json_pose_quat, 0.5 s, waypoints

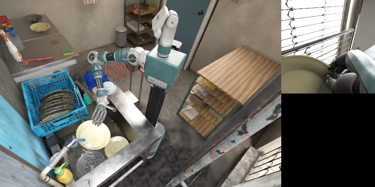R 479 -180 450, 96 20 -17, 4 54 84, 0, tips 17 58 119, 21 71 125, 4 68 125, -12 65 121, -28 67 109. Base. Camera 771 194 1251, -61 -26 -75, -48 87 9
{"arm": {"position": [0.479, -0.180, 0.450], "rotation": [0.526, 0.303, 0.703, 0.370], "gripper": 0.000, "thumb": [0.017, 0.058, 0.119], "index": [0.021, 0.071, 0.125], "middle": [0.004, 0.068, 0.125], "ring": [-0.012, 0.065, 0.121], "little": [-0.028, 0.067, 0.109]}, "base": [0.000, 0.000, 0.000]}

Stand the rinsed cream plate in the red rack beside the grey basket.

{"arm": {"position": [0.340, -0.190, 0.480], "rotation": [0.455, 0.079, 0.787, 0.410], "thumb": [0.018, 0.075, 0.108], "index": [0.020, 0.058, 0.122], "middle": [0.004, 0.062, 0.123], "ring": [-0.012, 0.062, 0.120], "little": [-0.028, 0.068, 0.109]}}
